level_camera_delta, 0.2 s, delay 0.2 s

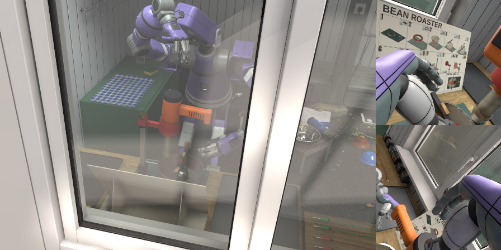R -3 546 1402, 6 98 -21, 50 -21 -84, 40, tips 15 19 125, 24 74 126, 6 74 125, -10 40 66. L 111 867 1277, -76 51 39, 45 0 89, 61, tips 16 -9 125, 24 -84 126, 6 -84 125, -10 -40 66. Base. Camera 1087, 2 51 86, 100 -5 0

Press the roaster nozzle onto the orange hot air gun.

R500500500500500500501t500500500i500500500m500500500r500500499 L561501487500500500499t500500500i500501500m500500500r500500500
